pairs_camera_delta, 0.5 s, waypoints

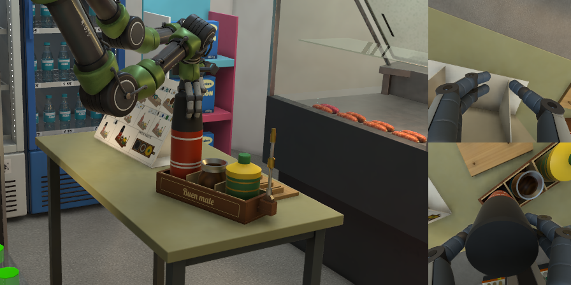R -74 -90 1819, -3 96 28, 33 27 -90, 72, tips 0 -43 144, 12 45 145, -12 46 145. L -76 -150 2270, -5 96 28, 70 23 -68, 29, tips 0 24 146, 12 -22 146, -12 -23 147. Base. Camera 666, 5 -96 -28

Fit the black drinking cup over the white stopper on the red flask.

R: position x=+4 y=+2 z=+3 rotation rx=+0.0 ry=-0.4 rz=+0.8 grip=-15 thumb thumb_x=+0 thumb_y=+44 thumb_z=-14 index index_x=+0 index_y=-38 index_z=-8 middle middle_x=+0 middle_y=-40 middle_z=-8 | L: position x=+2 y=+1 z=+3 rotation rx=-0.1 ry=+0.0 rz=+0.1 grip=+1 thumb thumb_x=+0 thumb_y=+0 thumb_z=-1 index index_x=+0 index_y=+0 index_z=+0 middle middle_x=+0 middle_y=+0 middle_z=+0 | base forward=+0 left=+0 turn_left=+0.0
